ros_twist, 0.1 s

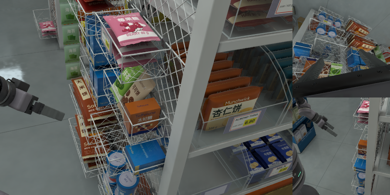R 228 431 423, 58 30 -76, -58 80 -13, 110. Camera 195 -255 1045, 35 68 -65, 92 -39 9

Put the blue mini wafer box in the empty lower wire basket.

twist: {linear: {x: -0.001, y: -0.001, z: -0.001}, angular: {x: 0.00, y: 0.00, z: 0.00}}
gripper: {position: 0.095}
